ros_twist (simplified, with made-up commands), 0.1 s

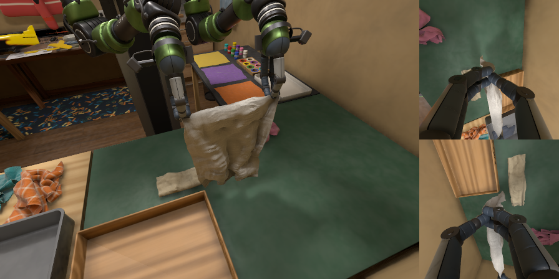R 629 59 345, 29 0 -96, -95 10 -29, 0, tips 0 -7 141, 12 -2 145, -12 -4 143. L 632 293 346, 30 0 -95, 93 -24 29, 0, tips 0 7 144, 12 -2 146, -12 -3 146. Base. Camera 986 13 600, -68 21 -70, 32 95 -4

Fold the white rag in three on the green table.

right_twist: {linear: {x: 0.000, y: 0.016, z: -0.001}, angular: {x: -0.04, y: 0.00, z: 0.00}}
right_gripper: {position: 0.000}
right_thumb: {thumb_x: 0.000, thumb_y: 0.000, thumb_z: 0.000}
right_index: {index_x: 0.000, index_y: 0.000, index_z: 0.000}
right_middle: {middle_x: 0.000, middle_y: 0.000, middle_z: 0.000}
left_twist: {linear: {x: 0.000, y: 0.016, z: -0.004}, angular: {x: -0.04, y: 0.00, z: 0.00}}
left_gripper: {position: 0.000}
left_thumb: {thumb_x: 0.000, thumb_y: 0.000, thumb_z: 0.000}
left_index: {index_x: 0.000, index_y: 0.000, index_z: 0.000}
left_middle: {middle_x: 0.000, middle_y: 0.000, middle_z: 0.000}
cmd_vel: {linear: {x: 0.000, y: 0.011}, angular: {z: 0.00}}
